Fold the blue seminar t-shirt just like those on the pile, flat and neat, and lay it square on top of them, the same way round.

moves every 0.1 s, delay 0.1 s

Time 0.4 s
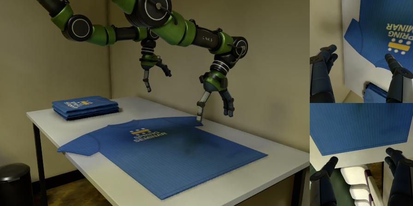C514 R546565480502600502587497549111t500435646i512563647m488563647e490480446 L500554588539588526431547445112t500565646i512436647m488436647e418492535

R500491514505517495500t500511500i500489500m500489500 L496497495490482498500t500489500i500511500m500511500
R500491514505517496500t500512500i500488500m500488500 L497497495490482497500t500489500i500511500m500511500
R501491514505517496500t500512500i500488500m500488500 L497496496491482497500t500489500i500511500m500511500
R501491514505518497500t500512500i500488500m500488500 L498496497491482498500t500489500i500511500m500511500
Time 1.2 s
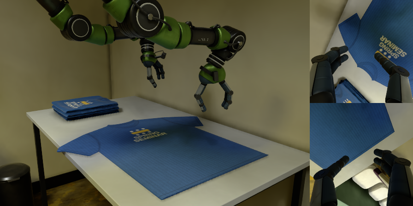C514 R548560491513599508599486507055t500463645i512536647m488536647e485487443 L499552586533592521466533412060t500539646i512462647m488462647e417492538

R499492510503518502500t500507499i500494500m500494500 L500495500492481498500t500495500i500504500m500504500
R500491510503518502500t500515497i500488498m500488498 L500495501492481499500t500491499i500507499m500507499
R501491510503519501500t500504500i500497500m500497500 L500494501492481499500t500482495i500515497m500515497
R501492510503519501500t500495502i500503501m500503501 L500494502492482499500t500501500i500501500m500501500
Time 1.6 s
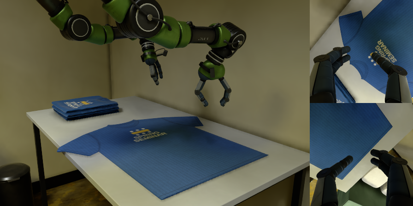C514 R549557495513599508598488484036t500474644i512527645m488527645e485487443 L499551586529594520488524404047t500531645i512468646m488468646e416491539

R501492510503519502500t500491502i500506501m500506501 L500494503493482498500
R502492509503518502500 L500495504493481498500
R503491509503519502500 L500495504493481499500
R504492508503519501500 L500495505493481499500
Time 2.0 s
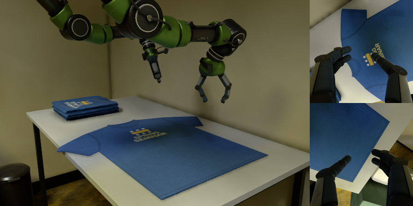C514 R550555498513599508592491462049t500466646i512532646m488532646e484488443 L500549588526595517511515402048t500533645i512468646m488468646e415491540

R505492508503519502500 L500494506493481499500
R505492508503519502500 L500495507494481499500
R506491507502519502500 L500495508494481499500
R506492507502519502500 L500495508494481500500
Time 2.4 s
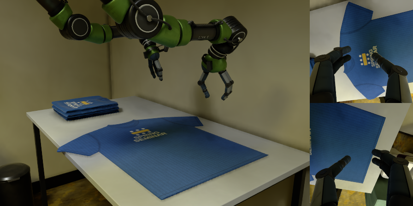C514 R552552502512599508580495441050t500466646i512533646m488533646e484488442 L500548590523596515534507406049t500534645i512468646m488468646e415491542

R507492506502519502500 L499495509494480500500
R507492505503520502500 L499495509494481500500
R506493504502515501500 L498497507496485500500
R503496502501509500500 L498498504
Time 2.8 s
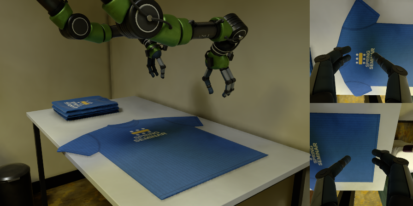C514 R555549504512599508564499423050t500466646i512533646m488533646e484488442 L500546594519597513555500417049t500534645i512468646m488468646e414490543

R500498500 L498498501499497499500
hold
L499499499
hold
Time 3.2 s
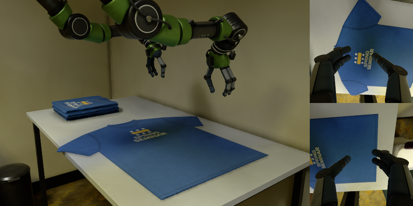C514 R555549505512599508560499420050t500466646i512533646m488533646e484488442 L500546594519597512559498419049t500534645i512468646m488468646e414490544

hold
hold
R498498498 L498498498
hold
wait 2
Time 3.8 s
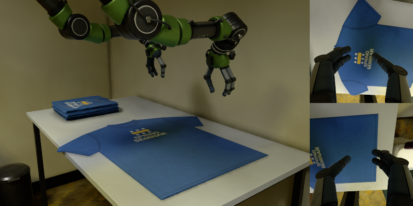C514 R555549504512599508560499420050t500466646i512533646m488533646e484489442 L500546594519597512559498419049t500534645i512468646m488468646e414490543

R499499499501501500500 L499499500500498500500
R502497500501507501500 L499498503499493501500
R506495502502513502500 L498497507497487501500
R509493503502518502500 L497496511495482500500
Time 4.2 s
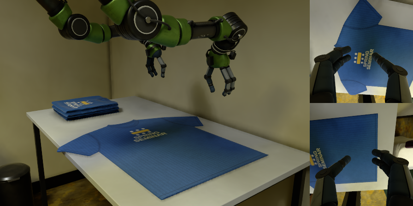C514 R556548505512599508556500417050t500466646i512533646m488533646e484489441 L500546595518598512563498422049t500534645i512468646m488468646e414491543

R510493502502520502500 L497496513495480500500
R510493501502520502500 L496496513495480500500
R510494501502520502500 L496496513495480501500
R510494500501520502500 L495497513495480501500
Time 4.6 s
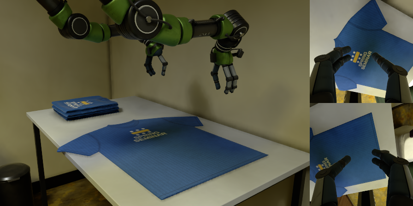C514 R560546506511599507535503406050t500466646i512533646m488533646e484489441 L499545600515598510580494440049t500534645i512468646m488468646e413490545

R511494499501521502500 L495497514496480501500
R511494498501521503500 L494497515496481501500
R511495497502521503500 L493497515497481501500
R511495495501521502500 L492497515497480501500
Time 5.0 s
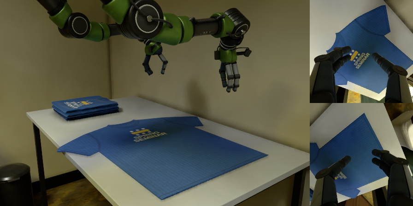C514 R564545505509599506510505401050t500466646i512533646m488533646e485488441 L497544605511599507592492461049t500534645i512468646m488468646e413489547

R511496494501521502500 L492498515497480501500
R511496493501521502500 L491498516497480501500
R511497493501521503500 L490498516497480501500
R511497492500521503500 L489498516497480502500
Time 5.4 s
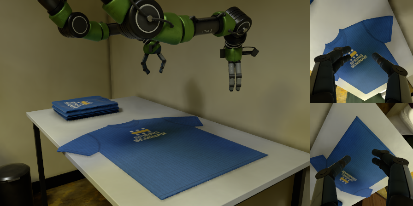C514 R568543504507600505483506402050t500466646i512533646m488533646e485488441 L495544611508600505599493486049t500534645i512468646m488468646e412489548

R511498490500522503500 L489498515497480502500
R510498489499522502500 L488499515497480502500
R510498488499522502500 L487499515497480502500
R509499486499522503500 L486499516498480502500
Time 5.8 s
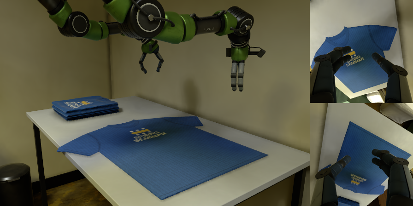C514 R572543500505600503457505410050t500466646i512533646m488533646e486488440 L491544617505600503599495511049t500534645i512468646m488468646e412488550

R509499485499522503500 L485498516498480502500
R508500484499522503500 L485499515498480503500
R507500485498521502500 L485498514499481503500
R504500489499515502500 L489499509499487502500
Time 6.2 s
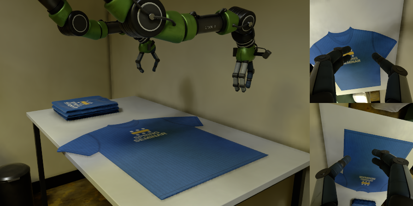C514 R576543495501600501434502425050t500466646i512533646m488533646e486487440 L486544623501600500594499535049t500534645i512468646m488468646e411487551

hold
hold
hold
hold
R499502499 L499501499
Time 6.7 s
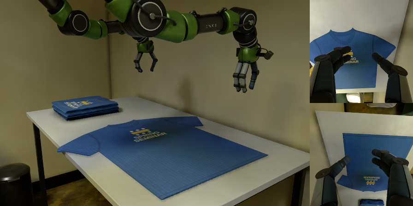C514 R577543493500600501427500432050t500466646i512533646m488533646e487487440 L484544625500600500590500543049t500534645i512468646m488468646e411486552

R499506499e502504502 L499505499e502504501
R499512499e502510502 L499511499e502511501
R499517499e502517502 L499517498e502518501
R499522499e502520502 L500522499e502520501
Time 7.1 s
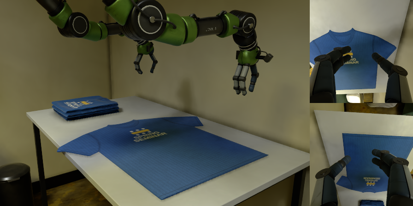C514 R577547493500600500427500431050t500466646i512533646m488533646e487489440 L484547625500600500590500543049t500534645i512468646m488468646e411488552

R499527499e502522502 L500527499e502522502
R499532499e502523502 L499531499e502523502
R499531499e502523502 L499531499e502524501
R499527499e502524502 L498528498e502524501
